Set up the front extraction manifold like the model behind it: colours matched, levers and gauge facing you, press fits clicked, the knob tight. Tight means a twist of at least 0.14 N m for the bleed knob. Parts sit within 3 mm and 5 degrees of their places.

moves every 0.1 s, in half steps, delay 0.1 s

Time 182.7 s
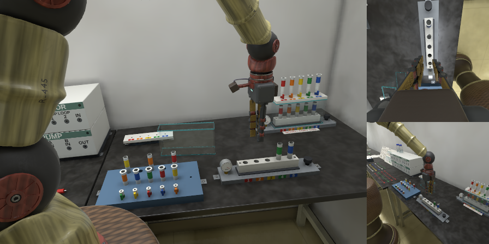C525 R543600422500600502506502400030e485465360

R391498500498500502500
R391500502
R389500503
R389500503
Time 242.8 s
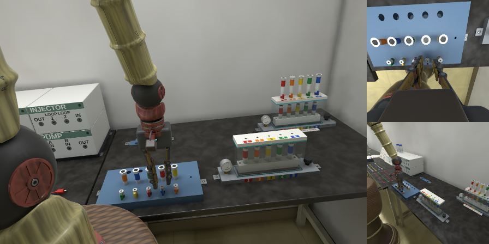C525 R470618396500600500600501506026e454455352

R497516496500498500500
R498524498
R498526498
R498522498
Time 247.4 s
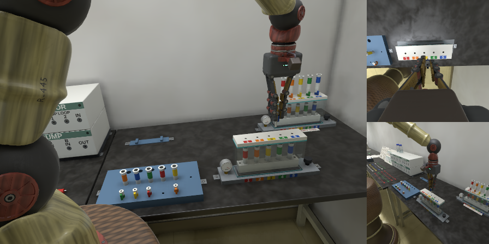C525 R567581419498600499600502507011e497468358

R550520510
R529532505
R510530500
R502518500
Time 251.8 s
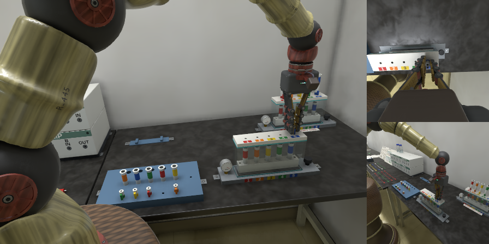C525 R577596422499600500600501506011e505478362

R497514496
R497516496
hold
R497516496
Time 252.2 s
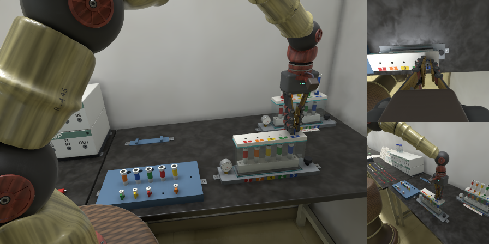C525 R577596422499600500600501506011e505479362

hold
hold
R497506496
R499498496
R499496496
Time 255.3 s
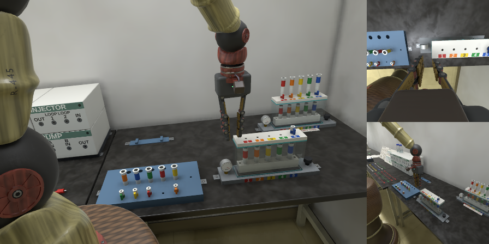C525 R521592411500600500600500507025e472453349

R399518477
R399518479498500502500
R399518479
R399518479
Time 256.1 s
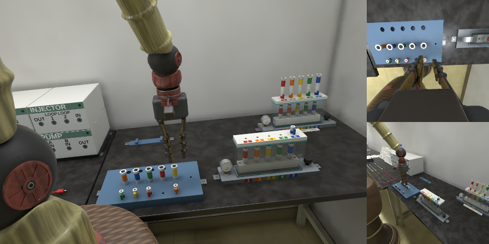C525 R478601401501600499600500506025e453448343

R399518479
R399518477
R399518479
R401518480
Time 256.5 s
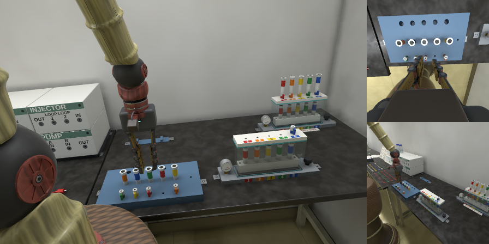C525 R456606397501600499600499506025e445448342

R410520481
R424522483
R447530489
R471538495
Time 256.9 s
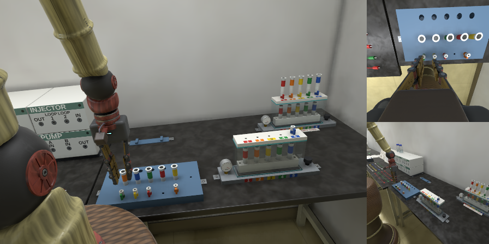C525 R440611393501600499600499507025e438450345

R490532500
R500520500
R502508498
R499500496500500502500
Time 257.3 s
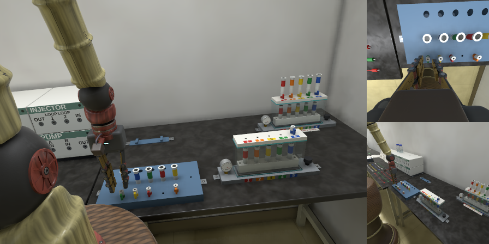C525 R438617393500600499600500507025e438453349

R500496498
hold
hold
hold
R502498500
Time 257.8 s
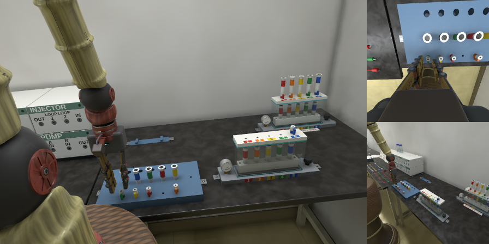C525 R438617393499600499600501507025e438453349

R502500500
hold
hold
hold
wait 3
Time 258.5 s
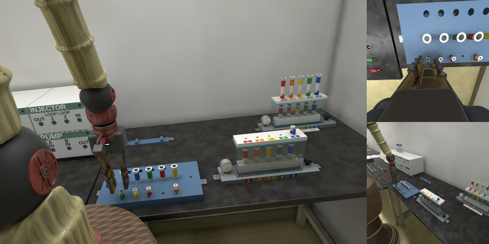C525 R438617393499600499600501507025e438453350

R502506502
R503518504
R501528504
R500530500
R499524496
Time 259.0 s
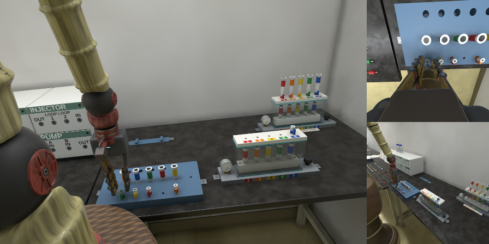C525 R439622394499600499600501507025e438457355

R502514498
hold
R500500498
hold
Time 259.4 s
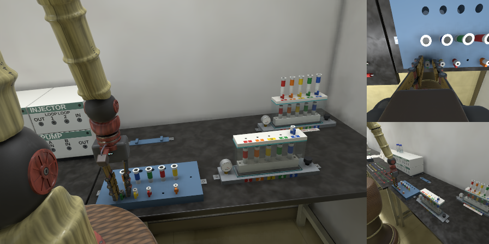C525 R439625394499600499600501507025e438458357

R500498498500500500474
hold
hold
hold
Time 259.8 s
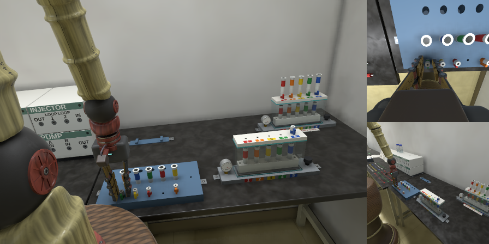C525 R439625394499600499600501507022e438458357

hold
hold
hold
hold
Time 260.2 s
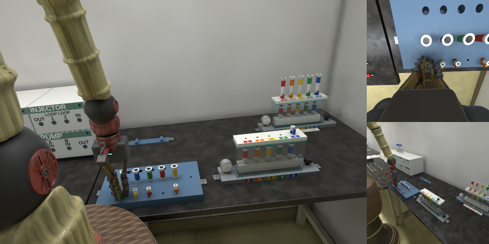C525 R439625394499600499600501507012e438458357

hold
hold
R500480498
R502462498
R508434499
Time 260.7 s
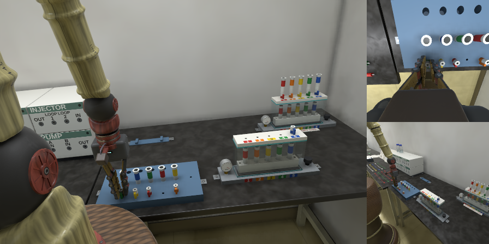C525 R439622394499600499600501507011e438456354

R516414501
R539414505
R564430509
R588450515
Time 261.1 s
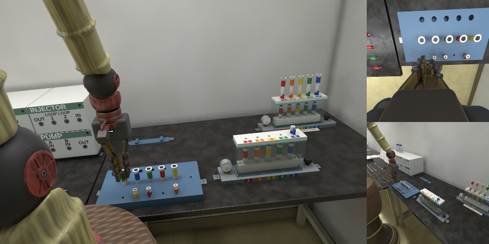C525 R446605395499600500600501507011e441447341

R601464521500502498500
R605472521
R605472519
R604474517
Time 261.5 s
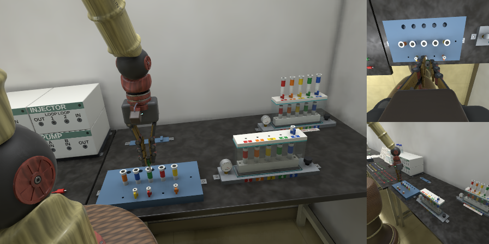C525 R468598400498600500600502506011e449446340

R604474517
R605472519
R605472519
R605472519
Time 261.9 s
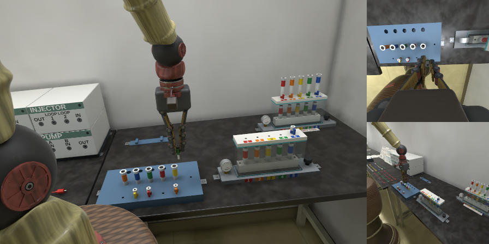C525 R490593405498600500600502506011e457447342

R604474517
R604472517
R602474517
R603472519
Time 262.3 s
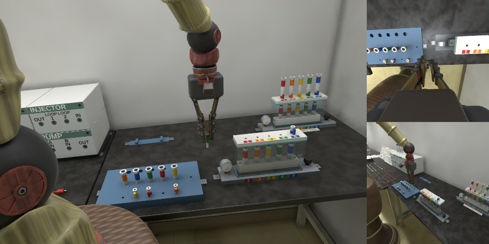C525 R513588409498600500600502506011e467449346

R603474519
R602472517
R600472517
R600472517
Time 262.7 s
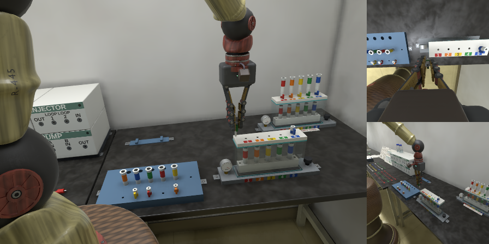C525 R535582414498600500600502506011e478454350

R600474517
R600474515
R596478516
R583496512
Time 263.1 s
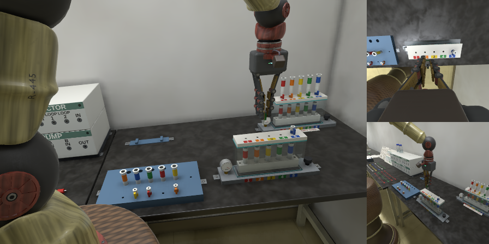C525 R557578419498600500600502506011e489461354

R565518511
R542538507
R521546503
R504538499
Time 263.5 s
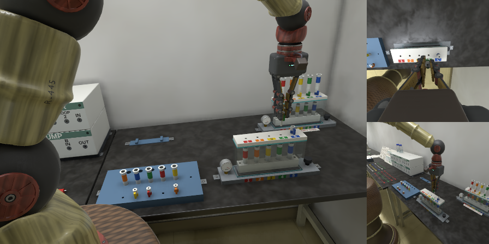C525 R568585421498600499600502506011e497469358

R498522498
hold
R497500496
hold
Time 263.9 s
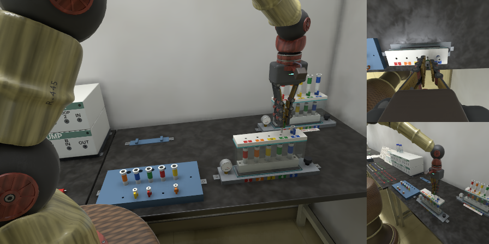C525 R568588421499600500600501506011e498470359

hold
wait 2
R497494496
hold
R497496496
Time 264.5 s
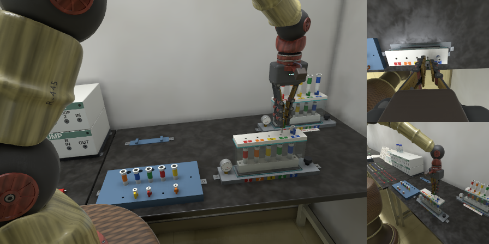C525 R568588421499600500600501506011e498470359

hold
hold
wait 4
R498498498
R498500500
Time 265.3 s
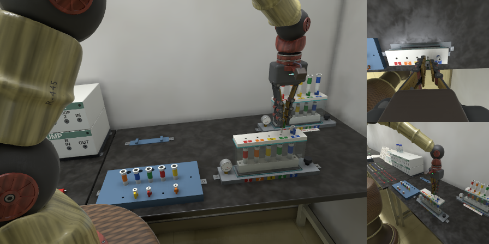C525 R567589421499600500600501506011e498470359

R498500502
R498500502500502500500
R498500500
R500500498
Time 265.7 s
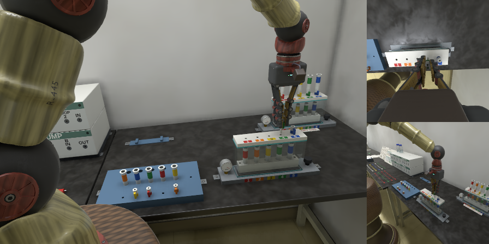C525 R567590422499600500600501505011e498471360

R499500496
R499502496
R497504496
R498504498
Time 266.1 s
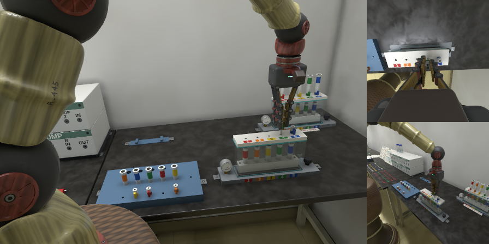C525 R567591422499600500600501505011e499471360

hold
hold
hold
hold
R499496496
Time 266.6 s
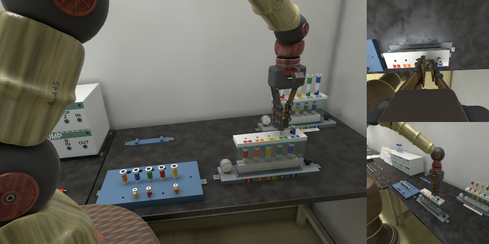C525 R567591422499600500600501505011e499471360

R499500496
R500506498
R498508498
R498508498
R497506496
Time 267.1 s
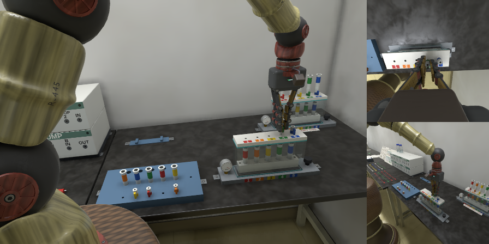C525 R567593422499600500600501505011e499472361

R499506496
R499508496
R499508496
R498508498
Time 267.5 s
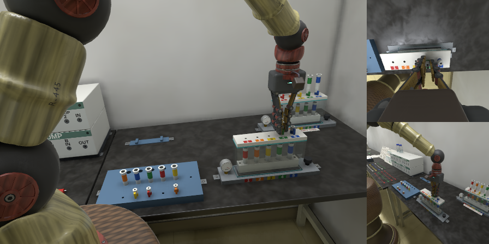C525 R567596422499600500600501505011e500474361

R498508498
R498512498
R498516498
hold
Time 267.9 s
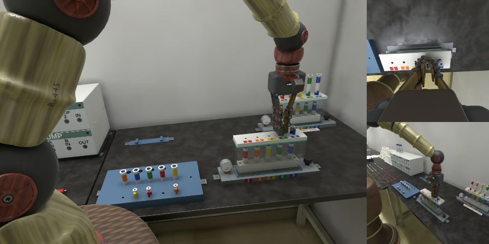C525 R567596422499600500600501505011e500474361

hold
R499506496
R499498496
R499496496
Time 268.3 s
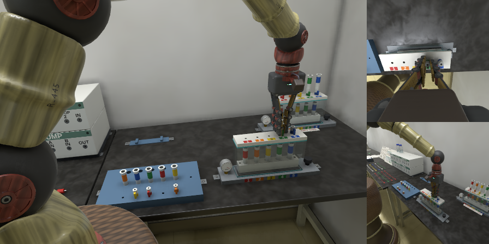C525 R567596422499600500600501505011e500474361

R499496496502500500510
hold
hold
hold
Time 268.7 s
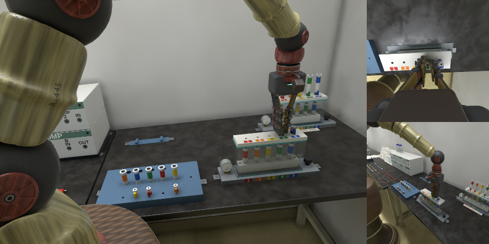C525 R568596422499600500600501505011e500474361

hold
hold
hold
hold
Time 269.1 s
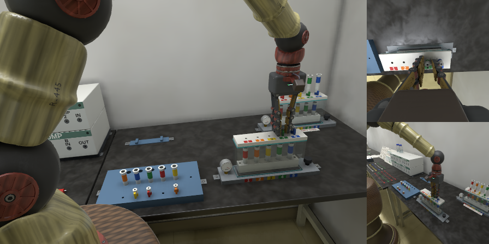C525 R568596422499600500600501505021e500474361

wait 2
R500480498
R497462496
R491444495
R481440493
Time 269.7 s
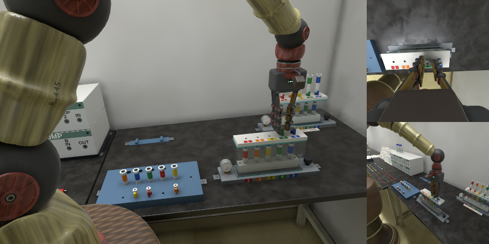C525 R567591422499600500600501505021e498470359

R460456491
R438482484500500500504
R417502480
R403512476
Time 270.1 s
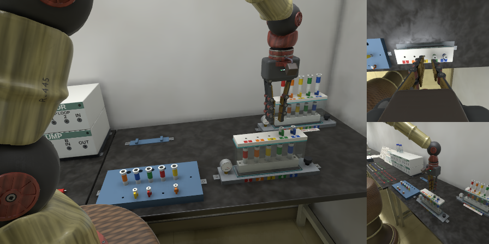C525 R557585419499600501600501505021e489462355

R396518475
R396518475
R398518475498498502500
R398518475
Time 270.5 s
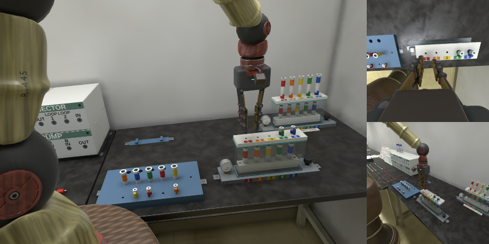C525 R535589414500600500600500505025e478455351

R398518475
R396518475
R396518475
R396518475
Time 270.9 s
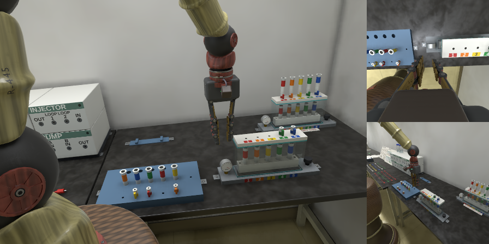C525 R513594409500600500600500506025e467451348

R396518475
R396518475
R396520475
R397520477
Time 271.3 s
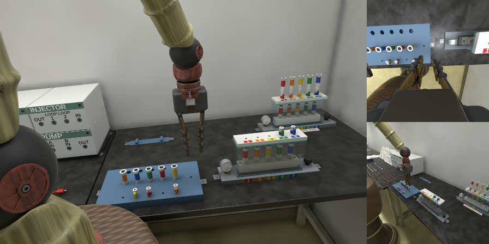C525 R491599404500600500600500506025e457449345

R399518477
R398518475
R396518475
R399520477
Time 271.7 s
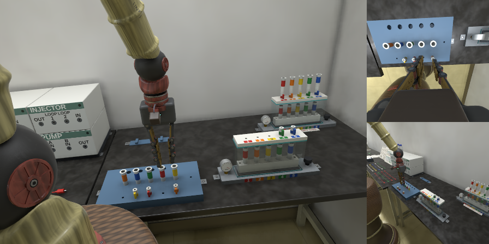C525 R469603399500600499600500506025e449448343

R409524479
R424532481498498502500
R449542488
R475546494500500502500
